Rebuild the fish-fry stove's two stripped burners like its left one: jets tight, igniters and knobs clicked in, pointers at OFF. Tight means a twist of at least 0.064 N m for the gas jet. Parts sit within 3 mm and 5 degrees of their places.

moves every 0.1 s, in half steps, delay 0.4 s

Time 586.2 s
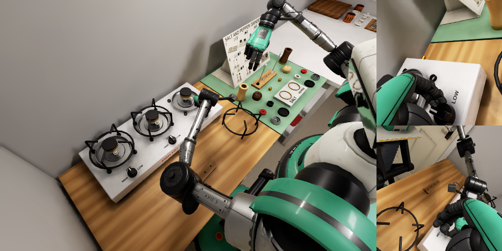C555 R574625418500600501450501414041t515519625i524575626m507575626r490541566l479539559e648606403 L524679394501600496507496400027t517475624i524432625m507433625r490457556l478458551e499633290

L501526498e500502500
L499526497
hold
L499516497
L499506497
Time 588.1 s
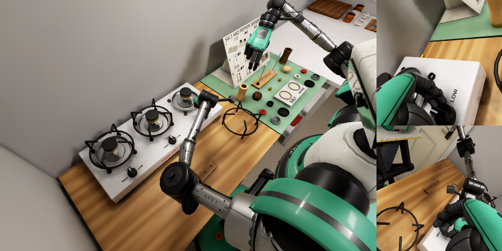C555 R574625418500600501450501414041t515519625i524575626m507575626r490541566l479539559e648606403 L524680394501600496508496400032t517478624i525430625m506430625r490457556l478458551e499633290

Ll500501504
Lr500500503l500500503
Lr500500502l500500502
Lr500500502
hold
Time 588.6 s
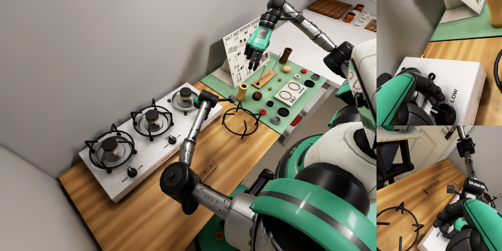C555 R574625418500600501450501414041t515519625i524575626m507575626r490541566l479539559e648606403 L524680394501600496508496400046t516484624i524423626m506423625r490459561l478460555e499633290

L501486498r500500502l501500501
L505460498499500502500r500501501
L530452498500502513500
L573464495501506532500l500501501
L604488491503508547500
L616512490502508553500
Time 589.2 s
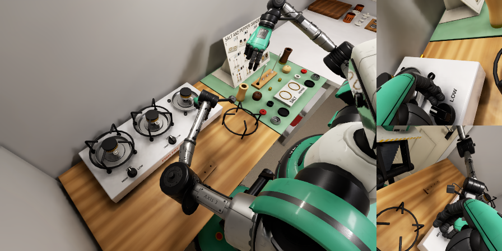C555 R574625418500600501450501414041t515519625i524575626m507575626r490541566l479539559e648606403 L524679394501600496508496400046t516484624i523423626m506423625r490459565l478460558e499633290

L606526492502508548500e562496563
L585524492500506538500
L555516494501504525500
L524508497
hold
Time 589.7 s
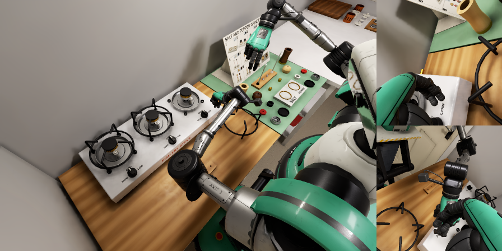C555 R574625418500600501450501414041t515519625i524575626m507575626r490541566l479539559e648606403 L545673392466594498503499400046t516484624i523423626m506423625r490460566l478461560e509630304

L498500499500500500500
hold
L500508500t499495500i500505500m500505500
L500524500
L500536500t500495500i500505500m500505500e513528489
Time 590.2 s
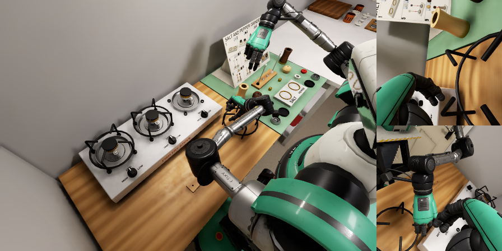C555 R574625418500600501450501414041t515519625i524575626m507575626r490541566l479539559e648606403 L554676391452588500501500400046t516484624i523423626m506423625r490460566l478461560e515630308

L500540500t500496500i500504500m500504500e516534486
L500536500t500496499m500502499e512524490
L500528500t501484496i499509498m500508497r500499498l501499498
L500518500t500499500i500502500m500501500r500499500l501500500
L500508500t501490498i500506499m500506499r500500499l500500499
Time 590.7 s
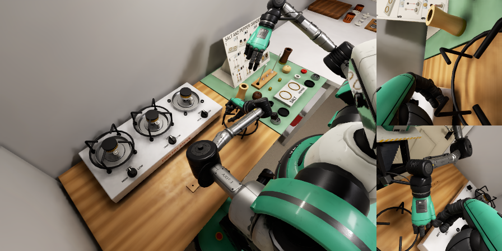C555 R574625418500600501450501414041t515519625i524575626m507575626r490541566l479539559e648606403 L554682391452587500501500400036t515479624i523428626m506428625r490460566l478461560e517635306

Lt499507502i501496501m500497502r500500501l500500501
hold
Lr500500501
Li498510499
Li498516495
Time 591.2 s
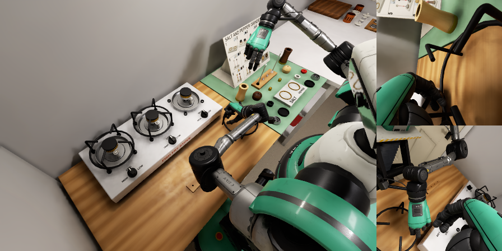C555 R574625418500600501450501414041t515519625i524575626m507575626r490541566l479539559e648606403 L554687391452587500501500400020t516469623i523435625m506434624r490460565l479461559e518637305

Li498516495
Li498516493
Li498515492
Li498514491
Li499512492
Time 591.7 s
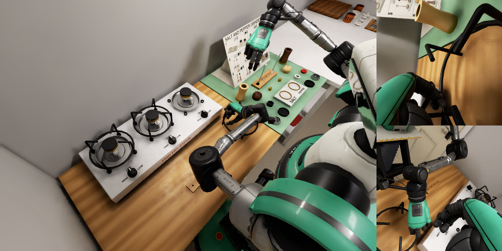C555 R574625418500600501450501414041t515519625i524575626m507575626r490541566l479539559e648606403 L554687391452587500501500400024t514476624i522443623m506431626r490460566l479461559e518637305

Li499508493
Li499505494
Li500503495
Li500502496
Li500502495
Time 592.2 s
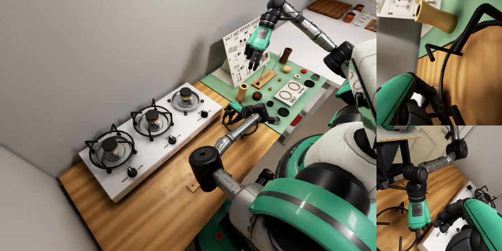C555 R574625418500600501450501414041t515519625i524575626m507575626r490541566l479539559e648606403 L554687391452587500501500400013t514476624i519464611m506431626r490460566l479461559e518637305

Li500502495
Li500501495
Li500501495
Li500501495
Li500501495
Li500501495
Li500501495
Li500501494
